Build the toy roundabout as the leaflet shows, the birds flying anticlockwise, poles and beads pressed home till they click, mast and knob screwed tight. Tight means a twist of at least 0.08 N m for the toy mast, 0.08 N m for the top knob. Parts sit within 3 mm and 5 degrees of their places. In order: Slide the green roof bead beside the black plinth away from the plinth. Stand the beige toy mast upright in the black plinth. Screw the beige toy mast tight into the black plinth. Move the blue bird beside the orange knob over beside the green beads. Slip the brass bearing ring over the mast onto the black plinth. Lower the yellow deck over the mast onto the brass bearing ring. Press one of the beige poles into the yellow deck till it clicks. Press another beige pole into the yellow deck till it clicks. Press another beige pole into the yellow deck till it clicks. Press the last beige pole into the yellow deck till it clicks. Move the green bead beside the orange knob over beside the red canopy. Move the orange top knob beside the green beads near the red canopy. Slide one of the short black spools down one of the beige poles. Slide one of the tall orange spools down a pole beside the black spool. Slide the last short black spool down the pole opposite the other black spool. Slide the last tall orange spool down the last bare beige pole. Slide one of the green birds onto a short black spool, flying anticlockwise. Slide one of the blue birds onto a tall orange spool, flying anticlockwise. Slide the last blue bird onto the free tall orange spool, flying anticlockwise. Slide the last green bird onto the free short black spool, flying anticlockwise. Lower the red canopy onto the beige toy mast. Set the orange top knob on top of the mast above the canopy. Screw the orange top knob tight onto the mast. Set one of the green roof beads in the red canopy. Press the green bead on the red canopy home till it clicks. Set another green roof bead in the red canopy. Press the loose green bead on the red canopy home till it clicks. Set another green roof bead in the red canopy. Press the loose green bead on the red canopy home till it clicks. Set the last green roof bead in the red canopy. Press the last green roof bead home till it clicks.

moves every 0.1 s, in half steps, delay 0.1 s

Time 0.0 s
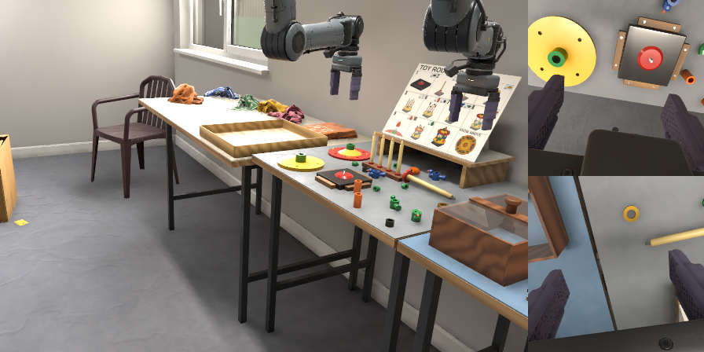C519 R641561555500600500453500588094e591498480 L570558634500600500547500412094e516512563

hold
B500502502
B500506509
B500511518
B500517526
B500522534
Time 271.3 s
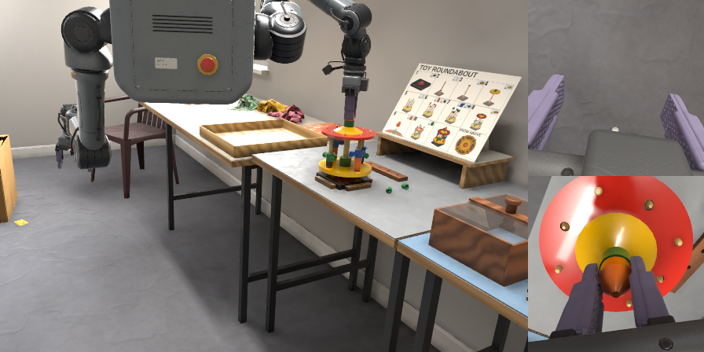C519 R573571612500600500544500590028e513462634 L334638662488597520599511508094e384593572

R500500500501608502500
R498500501500608500500
R498500501500606500500e502490490
R500500500500606500500
R501500502500608500500
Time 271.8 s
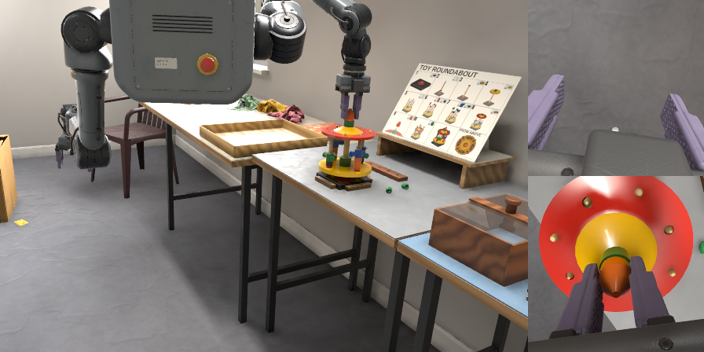C519 R573571612500600500600500500028e514459631 L334638662488597520599511508094e384593572

R501500502500608500500e506486490
R500500500500608500500
R500500500500606500500
R501500502500608500500e504488491
R501500502500608500500
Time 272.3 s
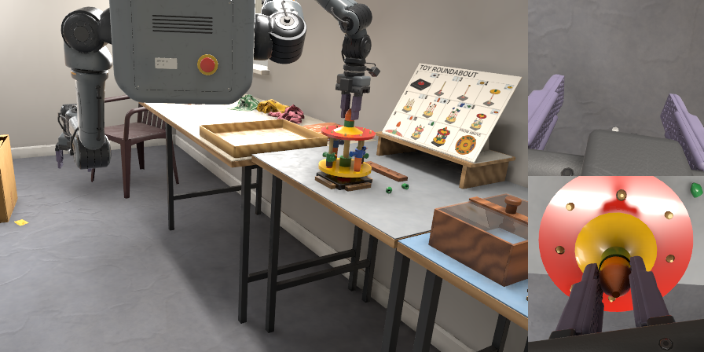C519 R573571612500600500561500421028e515456630 L334638662487597520599511508094e384593572

R500500500500606500500
R500500500500606500500e506488490
R500500500500608500500
R500500500500608500500e506488490
R500500500500608500500
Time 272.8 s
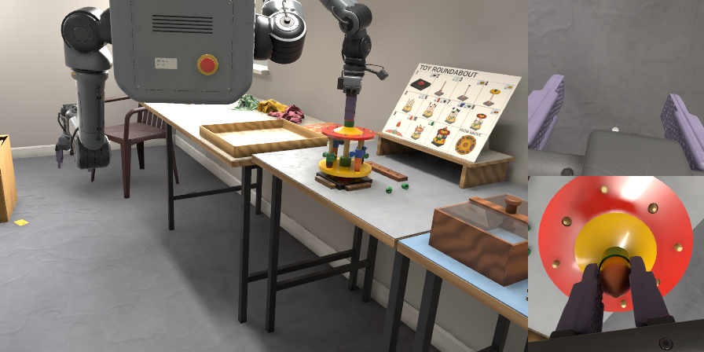C519 R573571612500600500455500411028e517453626 L334637662487597520599511508094e384593572

R500500500500606500500e506488490
R500500500500606500500
R500500500500608500500
R500500500500610500500e507488487
R500500500500610500500
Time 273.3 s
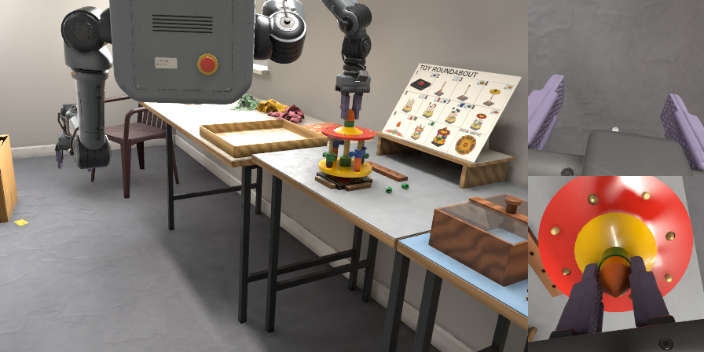C519 R573571612500600500402500480028e518451625 L334638662487597520599511508094e384593572

R500500500500584500500
R498500501500540500500
hold
hold
R497500499500502500518
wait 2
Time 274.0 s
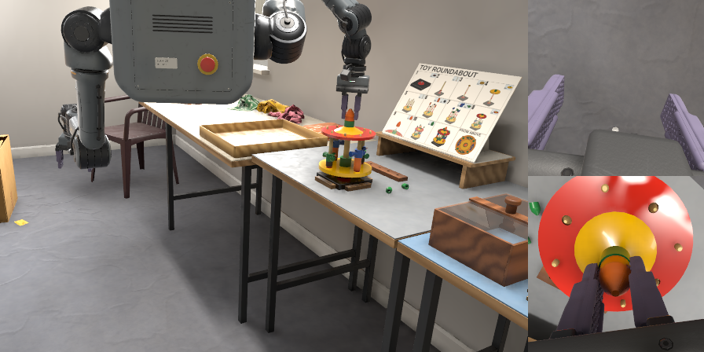C519 R573571612501600500404501528027e518449623 L334638662488597520599511508094e384593572

hold
R500500500
hold
R503494501
R502468504498496501500
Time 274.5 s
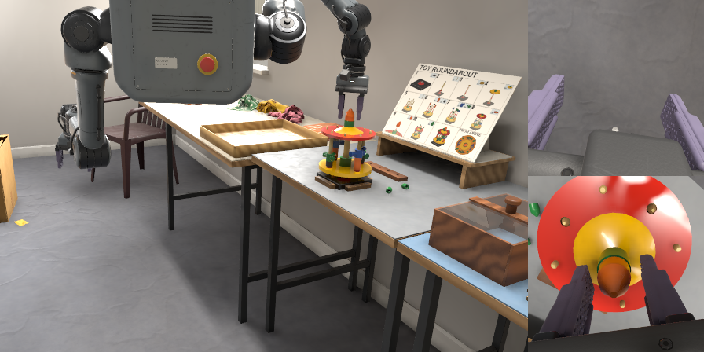C519 R573571612500600500404500528045e518449623 L334638662487597520599511508094e384593572

R501444511498490501500
R504448525499478503500e470476473
R506466537499468503500e485488485
R507484542499464503500
R507494542499462503500
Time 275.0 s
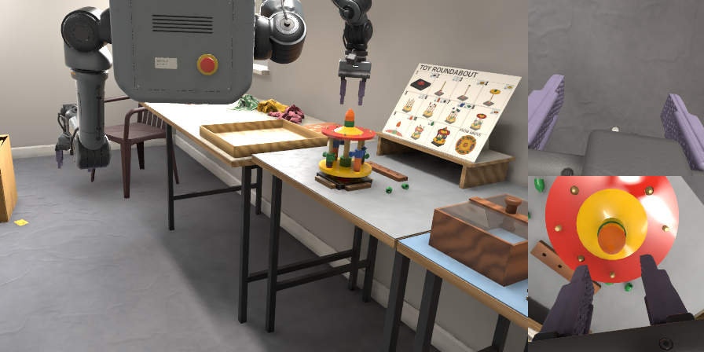C519 R574560619499600499400499506045e512445618 L334638662487597520599511508094e384593572

R507500542499462503500
R507502542498462501500
R508502541499464503500
R507502542499464503497
R507504539499462503497
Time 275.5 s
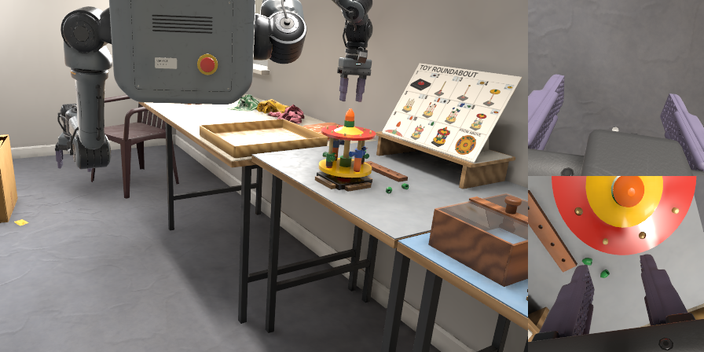C519 R576560631497600497404496471045e514449622 L334638662487597520599511508094e384593572

R506506537501462502500
R505510536502464504500
R505514534500464504500
R505516531499462503500
R507518530501462502500
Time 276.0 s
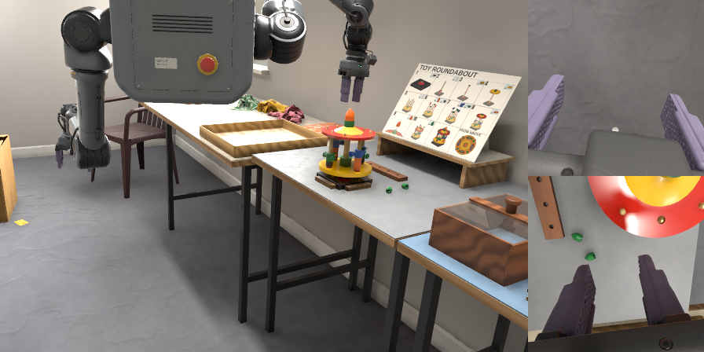C519 R577563640496600495421493439042e516454627 L334638662487597520599511508094e384593572

R504520529502464504500
R503524526500464504500
R503528523500462504500e516522517
R505530522502462504500
R504532520502464504500
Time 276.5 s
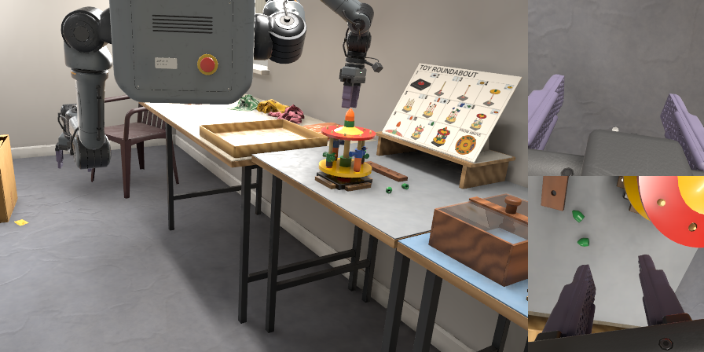C519 R578569647494600494445491417042e520459631 L334638662487597520599511508094e384593572

R503536519502464504500
R502538517500462504500
R502540517500462504500
R502540517502464504500
R502538517502464504500
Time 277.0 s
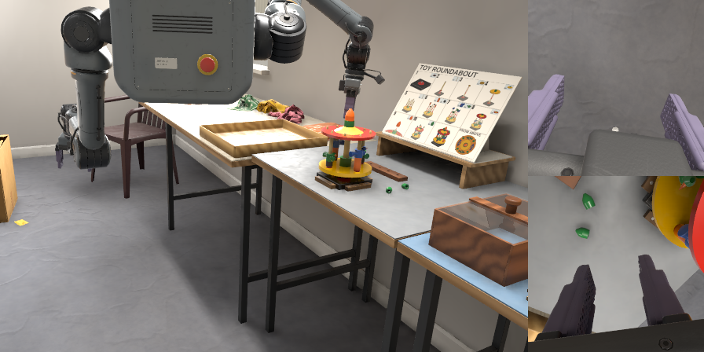C519 R579581653492599492481491402042e524470638 L334638662487597520599511508094e384593572

R502538517502464504500
R504540516503464505497
R504540516503462505500
R502540517503462505500
R502540517503464505500
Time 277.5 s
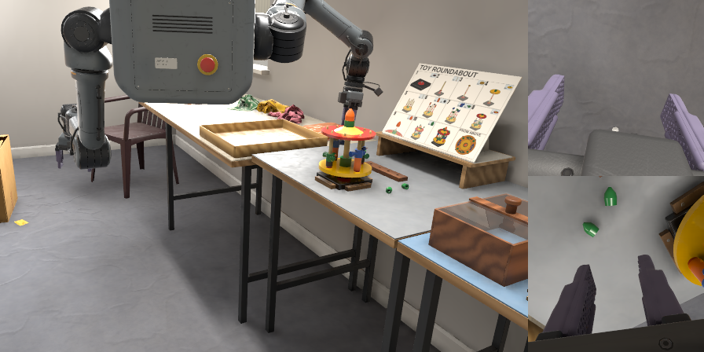C519 R580592657491599491517492402039e527480643 L334638662487597520599511508094e384593572

R501540515503464505500
R501538515503464505500
R504538516501464506500
R504540516503462505500
R502540517503464505500
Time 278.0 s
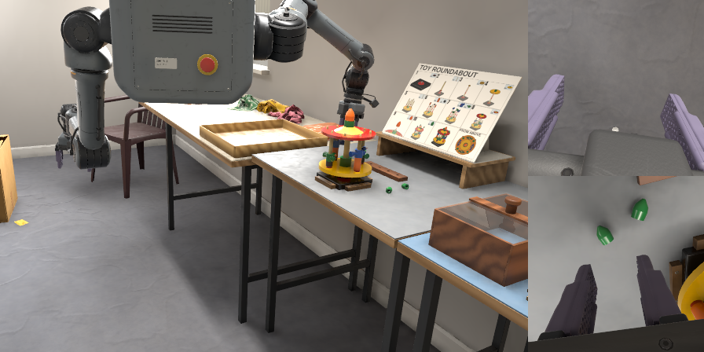C519 R581601661489599489547495412039e530489645 L334638662487597520599511508094e384593572

R501538515503466505500
R502534512503468505500
R501524511502476504500
R502516508501484502500
R502508504
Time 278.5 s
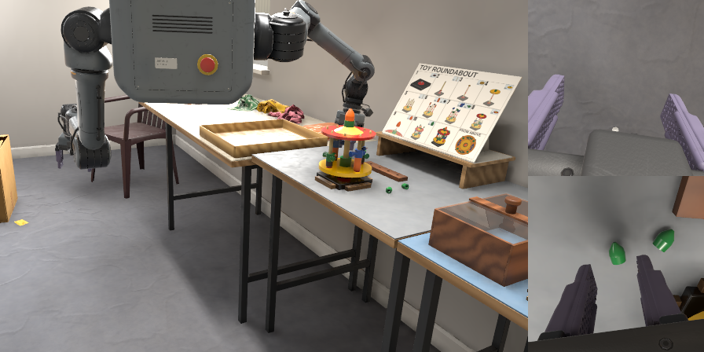C519 R581610665488598487570500429039e533499647 L334638662487597520599511508094e384593572

hold
R500500500
hold
R500504500500498500500
R499526498500496500500
R498550496500496500500
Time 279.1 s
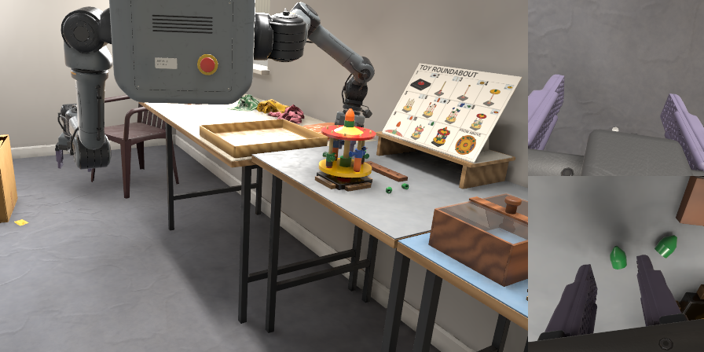C519 R581613665488598487573500431039e534502647 L334638662487597520599511508094e384593572

R497554495
R498542496
R499522498
hold
hold
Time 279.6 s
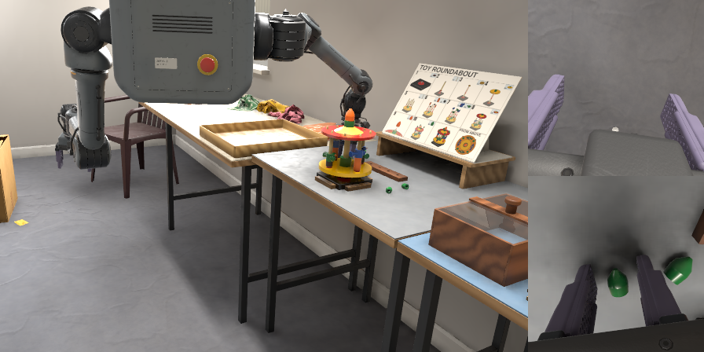C519 R581622664488598487573500432039e535509647 L334638662487597520599511508094e384593572

R500498500500498500461
R500500500
hold
hold
hold
hold
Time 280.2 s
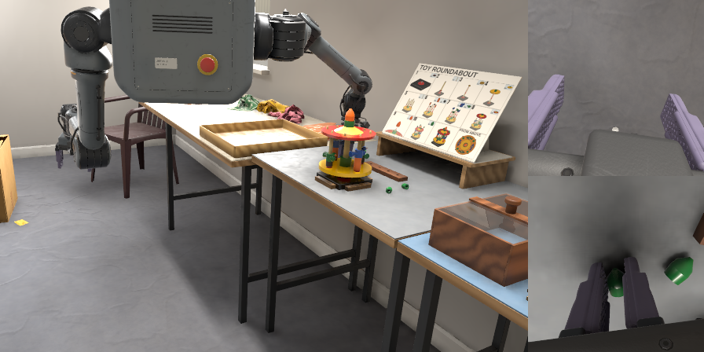C519 R581622664488598487574500433017e535509647 L334638662487597520599511508094e384593572

R500494500500502500500
R499470498497506499500
R501444497494510497500
R501440493485516492500
R501450488478524489500
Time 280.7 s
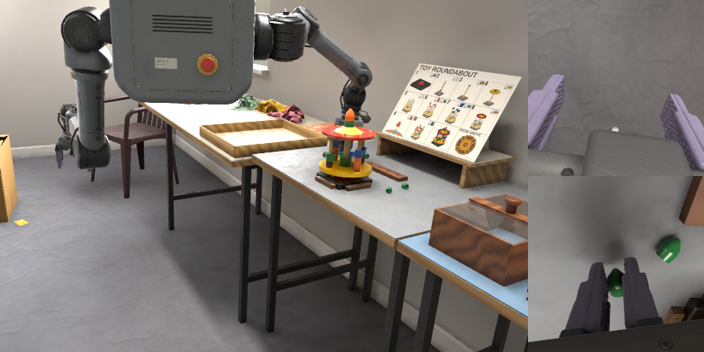C519 R581613663490598482568494427017e532502647 L334638662487597520599511508094e384593572

R499462485477528487500
R500470484479528486500
R501474486478528484500
R501474488478526484500
R501472488480526484500
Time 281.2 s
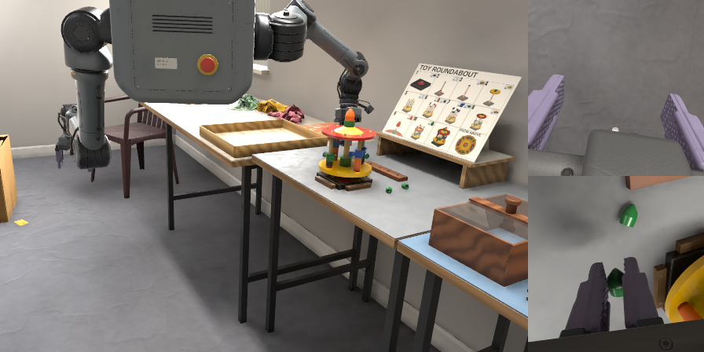C519 R581604659496593464544470416017e530497647 L334638662487597520599511508094e384593572

R500472487479526482500
R499472485478526480500
R500472487480524479500
R501472488482524478500
R500472487482524478500
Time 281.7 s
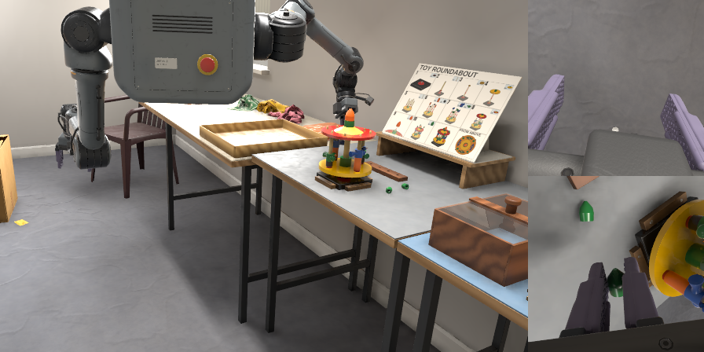C519 R581596656503585448515448416017e528494647 L334638662487597520599511508094e384593572

R501472486482524478500
R500472487481522476500
R500470487482522475500
R500470487482522475500
R501472488481520474500
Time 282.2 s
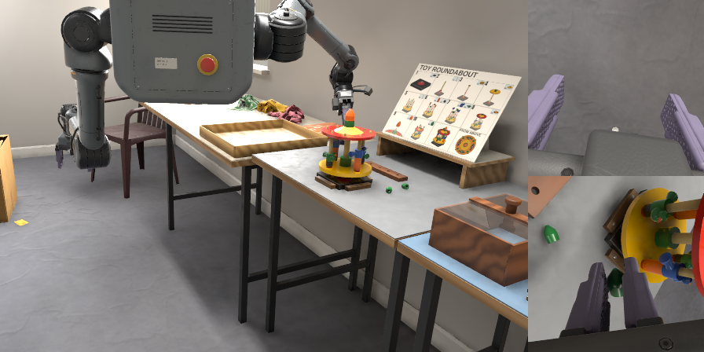C519 R581588652508574433484434426017e528492646 L334637662487597520599511508094e384593572

R501472488483518473500
R500472487485518472500
R499474485484518470500
R499474485482518471500
R499476485484516470500
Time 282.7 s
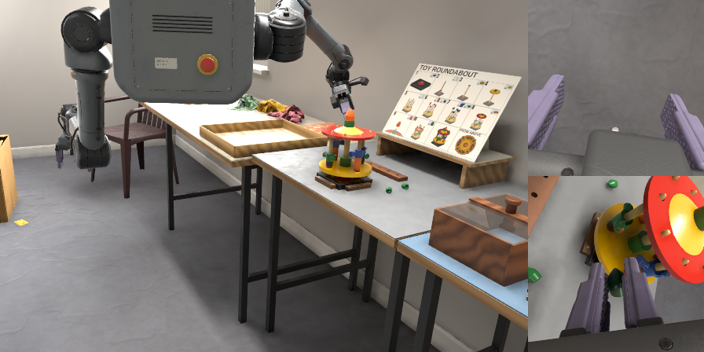C519 R581581649513561422457432440017e526491646 L334638662487597520599511508094e384593572

R500478482484516470500
R499480480484514470500
R498482479485512467500
R498484479485512467500
R498486479485512467500
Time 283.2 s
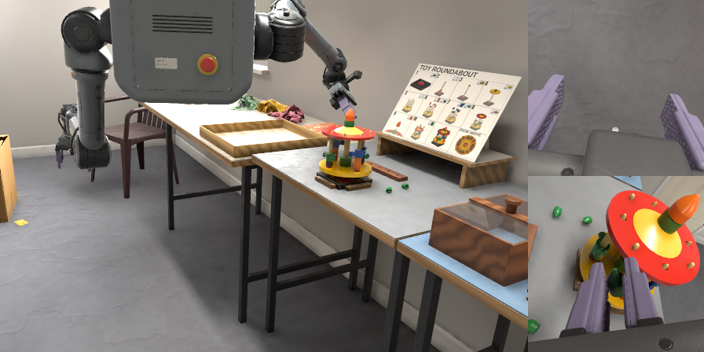C519 R580575643517544412430442457017e522493647 L334638662487597520599511508094e384593572

R498486476485510467500
R497488474487508466500
R496492475486508465500
R496494475486506465500
R497494472487506466500
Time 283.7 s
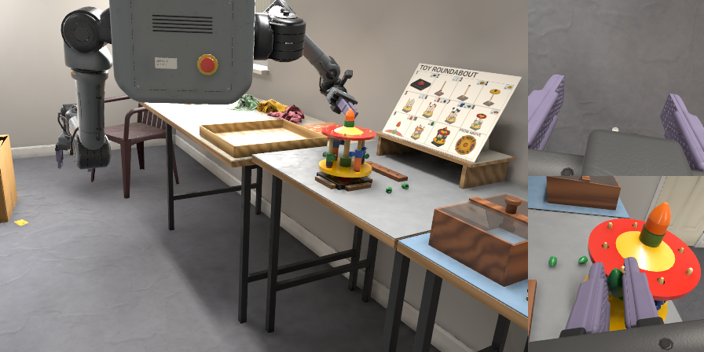C519 R579572636521524405410466472017e514501648 L334638662487597520599511508094e384593572

R497494472487504466500
R497494472486502465500
R496494475487502466500
R497496477488502470500
R497496481492500477500
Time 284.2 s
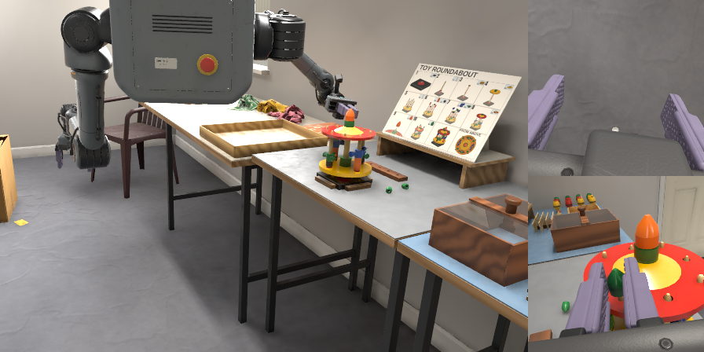C519 R578571629522505403403493477017e506510648 L334638662487597520599511508094e384593572

R498498488494500485500
R500500496496500493500
hold
hold
R500500500
R500502500
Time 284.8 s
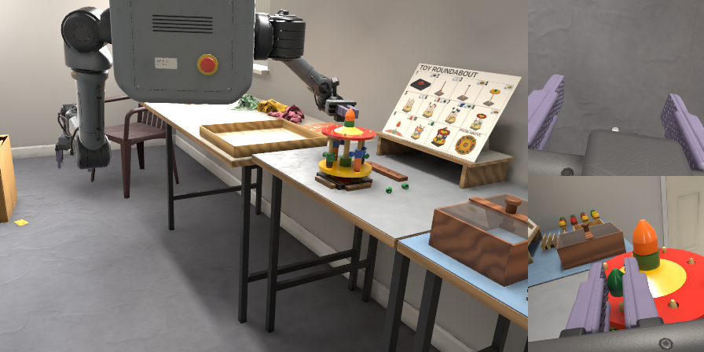C519 R578570627523501403403500477017e505512648 L334638662487597520599511508094e384593572

R501512497
R503524496499500498500
R501526497
R500522500
R500514500
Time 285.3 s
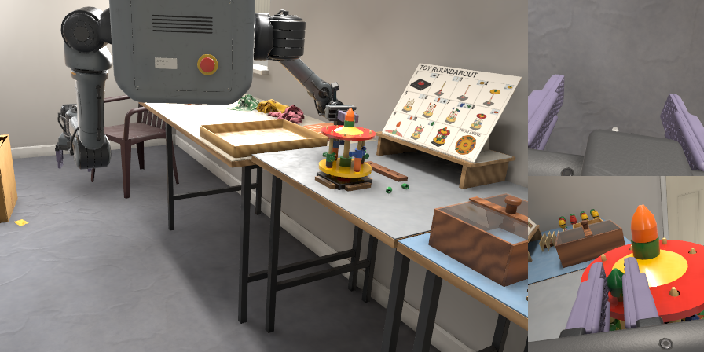C519 R579575627523500403403500477017e506515648 L334638662487597520599511508094e384593572

hold
hold
hold
R500500500500500500518
hold
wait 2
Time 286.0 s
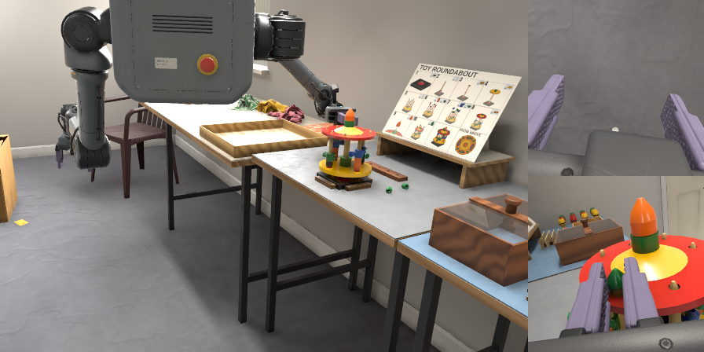C519 R579576626523500403403500477023e507516648 L334638662487597520599511508094e384593572

hold
hold
R498498505
R494492531499500503500
R490488553499500507500
R491488550496500518500
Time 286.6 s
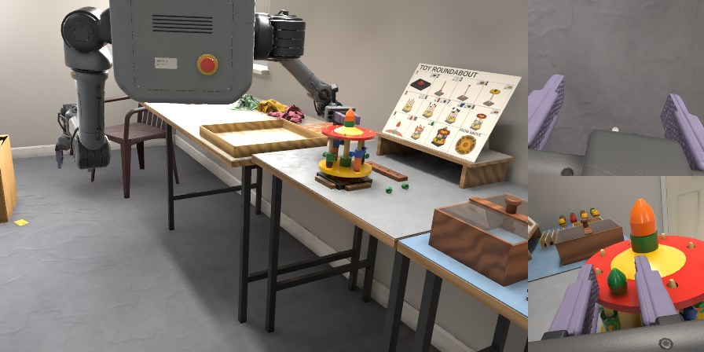C519 R578575629523500403403499477035e508515648 L334638662487597520599511508094e384593572

R496490534493502529503e528492501
R500496513493502533500e526490502
R503500501492500536500e519492501
R501504497492500536500
R499504498494502535500
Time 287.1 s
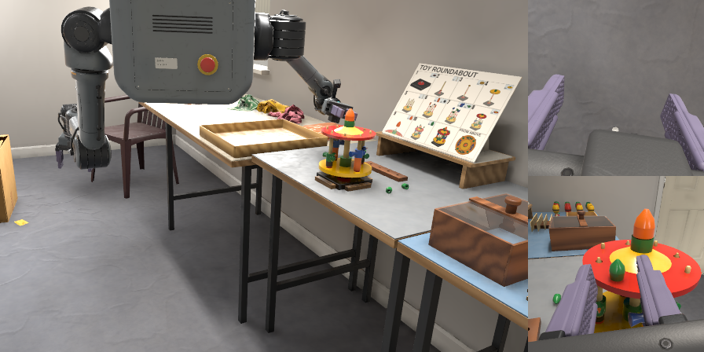C519 R577574637522500402407470479038e514513649 L334637662487597520599511508094e384593572

R500504500494502535500
R502504499492502536500
R502506499492500536500
R500506500494500535503
R499506498493502533500e511502499
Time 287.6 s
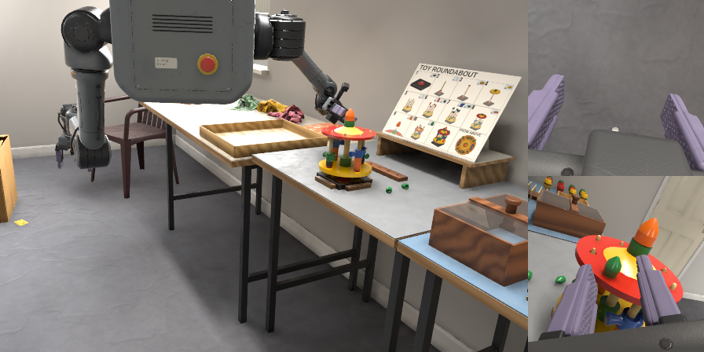C519 R577575637521501402423439483038e519512649 L334638662487597520599511508094e384593572

R500504500491502534500
R500504500492502536500e504504500
R500504500494502535500
R499506498494500535500e503502501
R500506500494500535500e502504499
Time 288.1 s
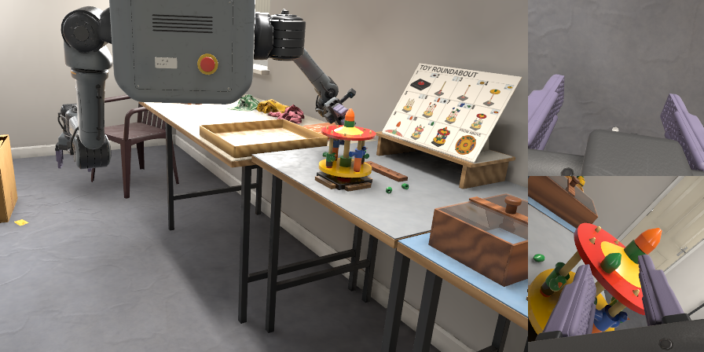C519 R577576637519500402447416489041e521513649 L334637662487597520599511508094e384593572

R500506500494500535500
R500506500494502535503e504504500
R500506500494502535500
R498504501493500533504e501504502
R500504500495500532500
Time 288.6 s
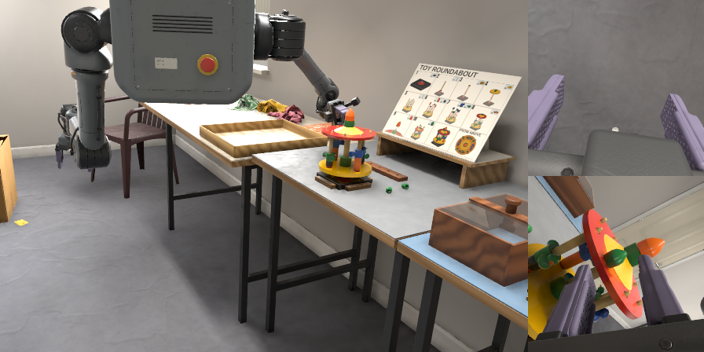C519 R577578637518500402478402496041e522514649 L334638662487597520599511508094e384593572

R500506500495502530500e499504503
R500504500496502522500
R500502496497500515500
R504500478e482500500
R508500460e473498505
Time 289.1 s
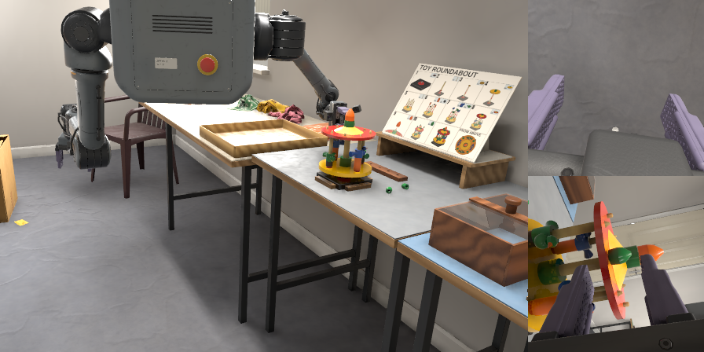C519 R577579636517500402500400500045e520515649 L334638662487597520599511508094e384593572

R507500453500500500500
R507500458500500500460
R505500475500500500460
R502500490500500500460
hold
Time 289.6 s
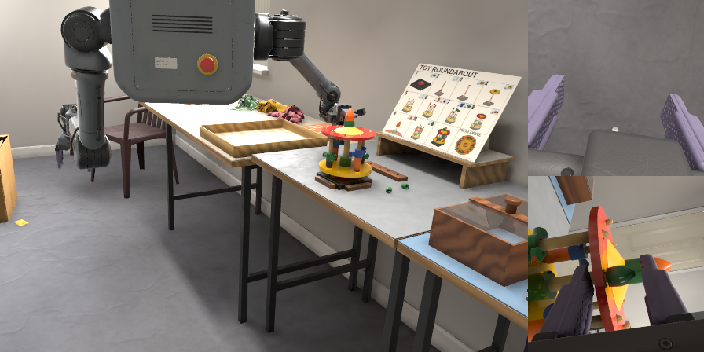C519 R579579626517500401500400500045e516515649 L334638662487597520599511508094e384593572

R500500500500500500461
hold
hold
hold
hold
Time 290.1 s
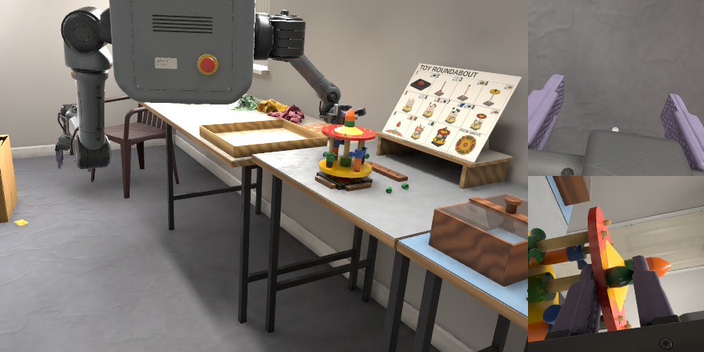C519 R579579626517499402499400501032e516515649 L334638662487597520599511508094e384593572

hold
R500502500504500503514
hold
hold
hold
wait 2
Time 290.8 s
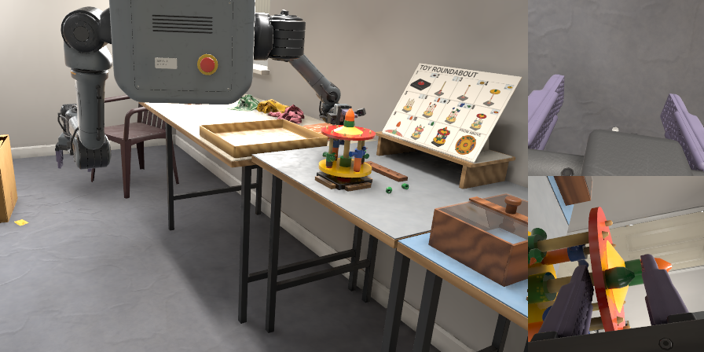C519 R579579626517499402499400501046e516515649 L334638662487597520599511508094e384593572

hold
hold
R496500531503500501500
R496502561507500501500
R506504562519502501500
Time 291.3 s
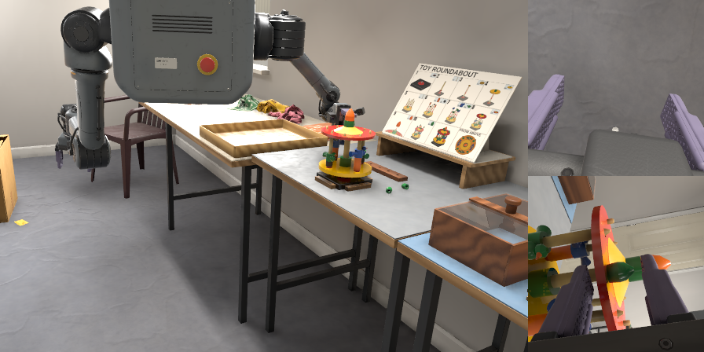C519 R578579632517502402500400498046e519514649 L334638662487597520599511508094e384593572

R517506548530502505500
R523508531534502504500
R526510520536504503497
R527510517539504504500
R527510517539504504500
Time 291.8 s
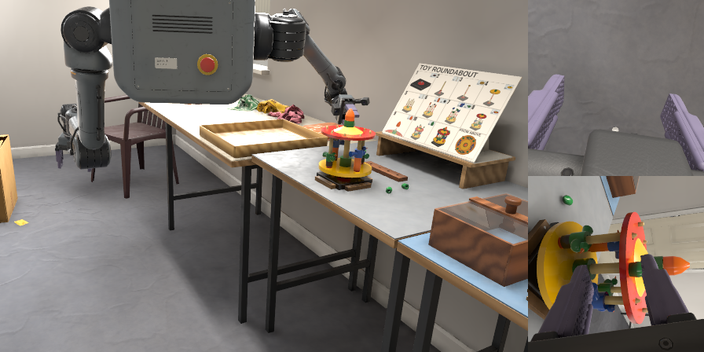C519 R584582641514534407504406466046e527503648 L334638662487597520599511508094e384593572

R523514517537504505500
R519520515535506506500
R515526515537506505500
R511528512537506505500
R508530511537506505500
